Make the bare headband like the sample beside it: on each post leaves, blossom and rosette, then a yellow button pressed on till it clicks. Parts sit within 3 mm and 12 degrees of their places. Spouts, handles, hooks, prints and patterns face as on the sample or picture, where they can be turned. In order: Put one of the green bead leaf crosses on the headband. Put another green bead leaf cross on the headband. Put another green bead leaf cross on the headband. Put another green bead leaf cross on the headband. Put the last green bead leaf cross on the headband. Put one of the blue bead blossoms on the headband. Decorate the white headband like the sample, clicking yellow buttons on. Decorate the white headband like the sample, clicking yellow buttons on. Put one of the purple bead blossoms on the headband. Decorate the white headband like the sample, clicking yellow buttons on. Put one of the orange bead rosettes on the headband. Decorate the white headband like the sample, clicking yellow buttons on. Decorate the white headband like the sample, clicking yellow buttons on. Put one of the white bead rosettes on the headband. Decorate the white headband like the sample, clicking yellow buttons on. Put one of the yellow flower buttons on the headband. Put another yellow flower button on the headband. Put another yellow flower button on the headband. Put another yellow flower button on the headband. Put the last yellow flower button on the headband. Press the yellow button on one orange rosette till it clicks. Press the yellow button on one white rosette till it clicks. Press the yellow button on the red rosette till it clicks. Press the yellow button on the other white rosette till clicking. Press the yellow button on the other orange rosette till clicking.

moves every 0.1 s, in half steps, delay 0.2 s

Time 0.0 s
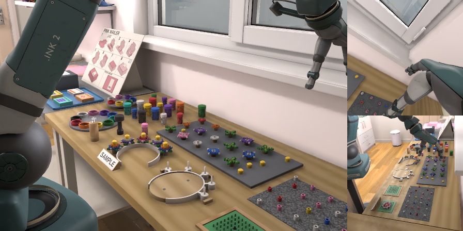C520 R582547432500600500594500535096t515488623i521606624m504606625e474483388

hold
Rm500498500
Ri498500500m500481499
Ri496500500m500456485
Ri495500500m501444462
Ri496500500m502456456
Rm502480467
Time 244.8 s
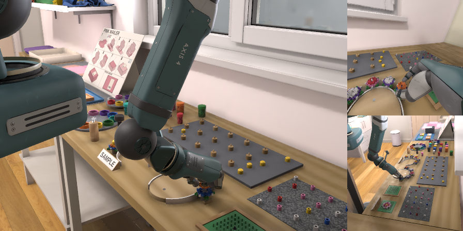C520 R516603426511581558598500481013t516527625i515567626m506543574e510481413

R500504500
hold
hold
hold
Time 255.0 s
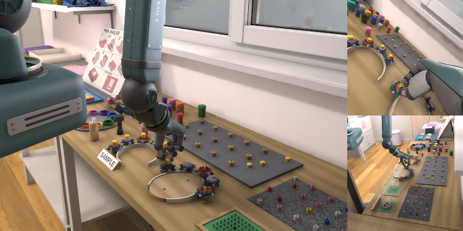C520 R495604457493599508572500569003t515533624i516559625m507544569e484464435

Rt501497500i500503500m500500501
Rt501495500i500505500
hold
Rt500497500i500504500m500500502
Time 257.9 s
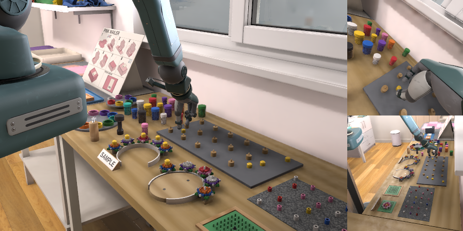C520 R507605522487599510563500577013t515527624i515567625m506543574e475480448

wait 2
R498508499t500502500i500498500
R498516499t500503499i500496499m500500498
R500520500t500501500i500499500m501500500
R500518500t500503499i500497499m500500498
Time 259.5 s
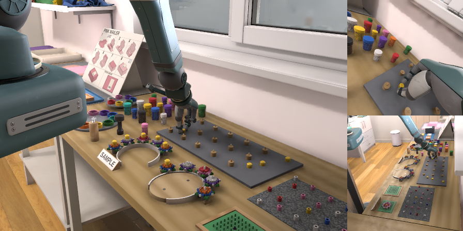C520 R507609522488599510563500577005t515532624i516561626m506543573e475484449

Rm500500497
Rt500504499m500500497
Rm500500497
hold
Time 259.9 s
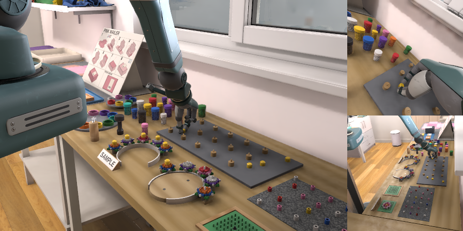C520 R507609522488599510563500577003t515534624i516559626m506543572e475484449

Rt500503499i500497499
R500498500t500502499i500498499
R500486500m500500501
R500470497
R500454484t500504499i500496499
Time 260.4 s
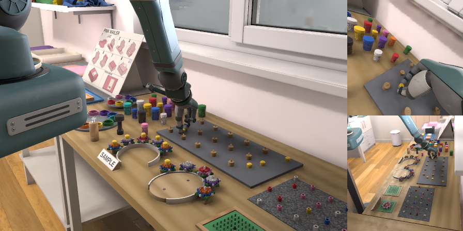C520 R507609522488599510563500577003t515533624i516559625m506543569e475484449

R502446467500502500500m500500499
R502456436500506500500
R501472406500510500500
R501488388500512500500t501504499m500500499
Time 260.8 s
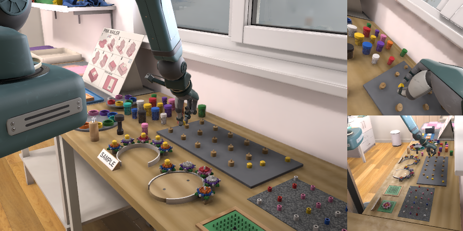C520 R507599517488599510564500576003t515533624i516559625m506543570e475475446

R502496383500512500500
R503500385499512502500
R503502385499514502500
R504502383499516502500
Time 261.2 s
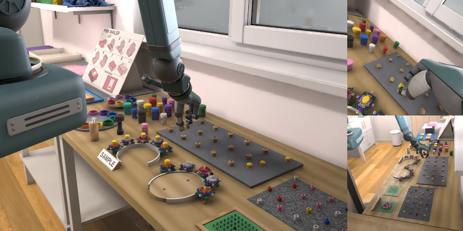C520 R507597495489599512570499571003t515533624i516559625m507544569e478464440

R504502383500516500500
R503504388498516499500
R503510398497516500500
R504518424499512502500
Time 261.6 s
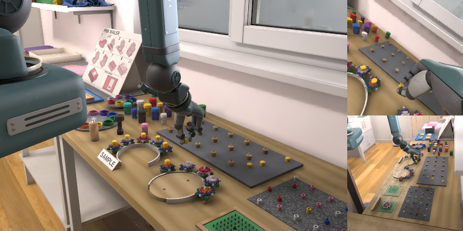C520 R507597471490599513578499563003t516533624i516559625m507544569e483459433

R503524453499508502500
R502518479
hold
R501500498500500500500
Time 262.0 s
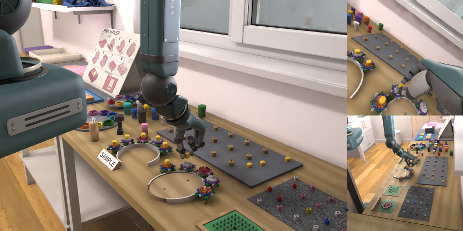C520 R508601458491599513583500556003t516533624i516559625m507544569e488461429

hold
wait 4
R500504500
R500510500
R500512500
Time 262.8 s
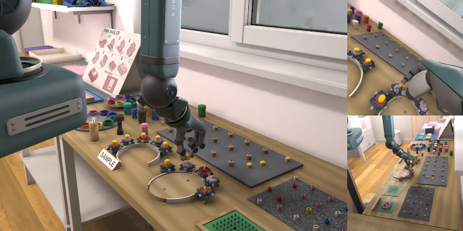C520 R508601457491599513583500556003t516533624i516559625m507544569e489461429

R500510500
R500506500
hold
hold
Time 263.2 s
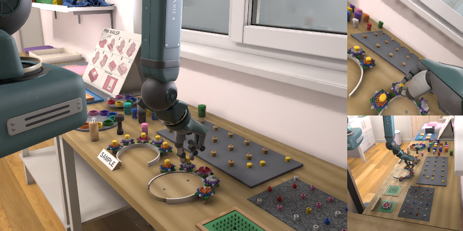C520 R508603457491599513583500556003t516533624i516559625m507544569e489463430

R500500500
Rt500503499
Rt500501500i500499500
Rt500499500i500501500
Rt500497500i500503500
Rt500495500i499505500
Rt500493500i499508500m500500502
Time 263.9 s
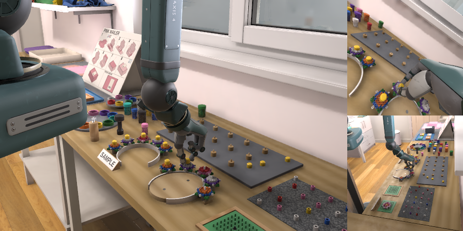C520 R508603457491599513583500556004t515532624i516559626m507544569e490464430

Rt500496500i500506500
Rm500500502
Ri500501500m500500502
Rm500500502
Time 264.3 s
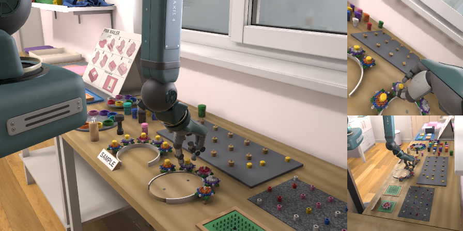C520 R508603457491599513583500556014t515526624i515566625m507544570e490464430

R500498500m500500502
R500486500m500500502
R504474501498498499500
R529470503495496496500
R557476507491494492500
R586486510488492490500
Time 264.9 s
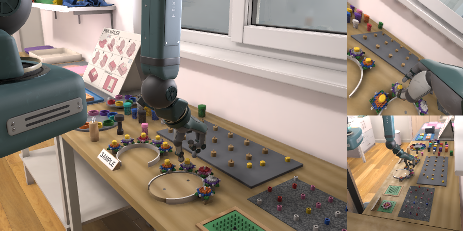C520 R508601458491599513582500557014t515526624i515567626m507543573e489461429

R602494510485488487500
R609498511485486487500
R606502511485486487500
R602512510485486487500
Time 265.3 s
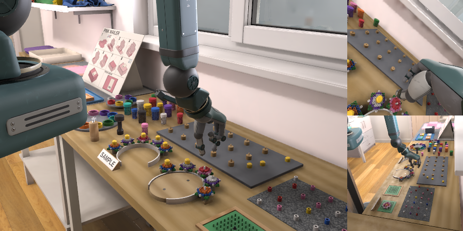C520 R524597459497600505579499562014t515526624i515567626m507543574e492459424

R589526507486486488500
R560534504491490492500
R530532502
R510520501
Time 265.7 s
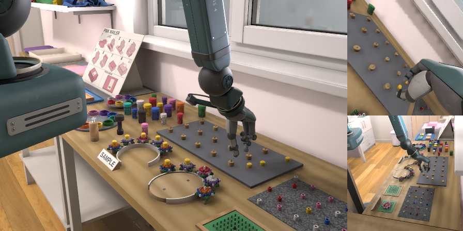C520 R544600461505600494572500569014t515526624i515567626m507543574e498465422

R501508498501500498500
hold
hold
hold
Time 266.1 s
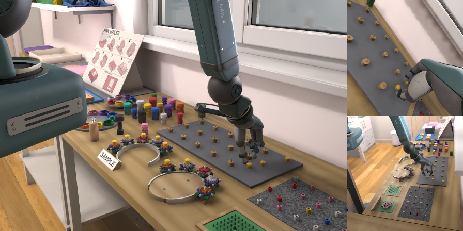C520 R548605461507599492571500571014t515526624i515567626m507543574e500470422

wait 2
R500508500t500501500i500498500
R500516500t500504499i500495499m500500498
R500522500t500501500i500498500m500500501
R500520500t500503499i500496499m500500499
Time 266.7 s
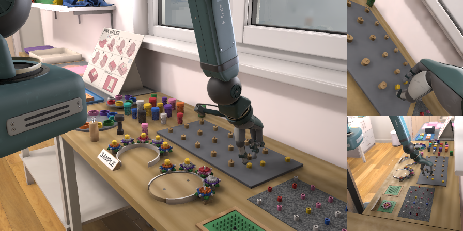C520 R548605461508599493571500571014t515527624i515567626m507543574e500471422

R500512500t500499500i500499500m499500501
Rt500502500i500497499m500500499
Rm500500497
Rt500502500
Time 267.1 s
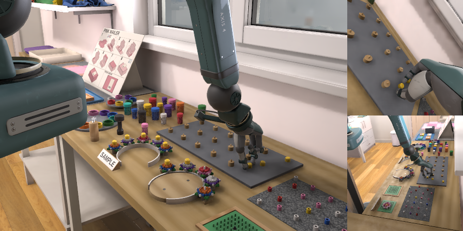C520 R548609461508599493571500571009t515529624i515563625m507543573e501474423

Ri500499500m500500497
Ri500499500m500500498
Rt500501500
Rt500502500i500499500
Rm500500499
Ri500499500
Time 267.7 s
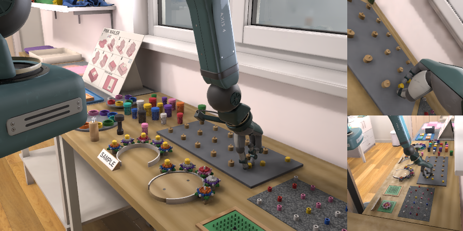C520 R548609461508599493571500571006t515531624i516560624m507543569e501474423

hold
Rt500502500i500499500
Ri500499500
hold
Ri500498500
hold
Rt500502500
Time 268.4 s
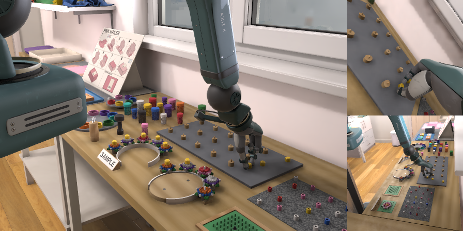C520 R548609461508599493571500571004t515532624i516559625m507543568e501474423

R500500500t500503499i500497499
R500492500
R500480500
R496464499
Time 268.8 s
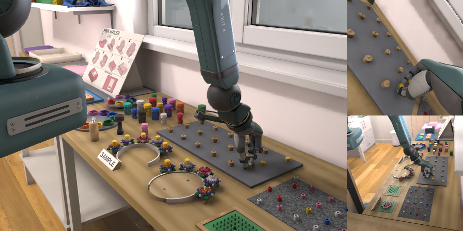C520 R548609461508599493571500571004t515532624i516559625m507543568e501474423

R488454495
R465456489500498500500
R437464478500496500500
R417476471500494500500
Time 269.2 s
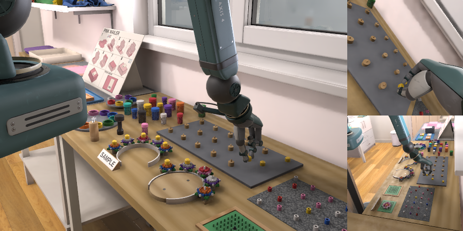C520 R547602461508599493571500571003t515533624i516559625m507543568e499468422

R407488468499492502500
R408502469499492502500
R415510473499492502500
R436518480500494500500
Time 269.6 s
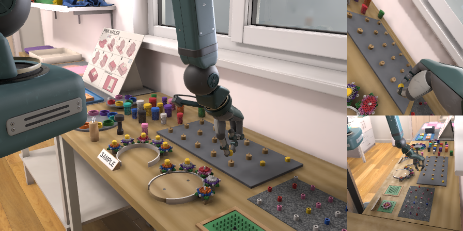C520 R532597456508599493568500574003t515533624i516559625m507543568e494459421

R461522488500496500500
R481518494
hold
hold
